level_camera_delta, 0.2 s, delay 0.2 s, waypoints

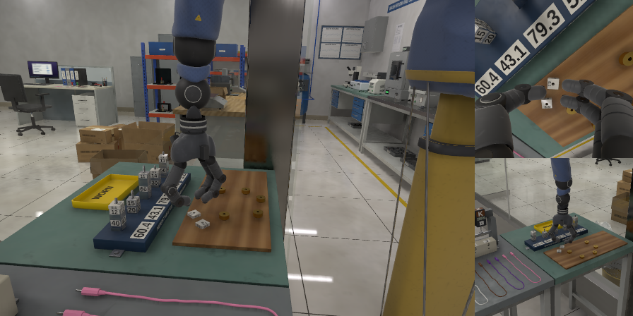R -96 325 650, 0 100 0, 74 1 68, 24, tips 0 -24 159, 15 22 160, -15 22 160. Base. Camera 373, 1 31 95, 100 -3 0

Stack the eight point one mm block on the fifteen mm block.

R500503500500500500501t500500500i500500500m500500500 B500500501
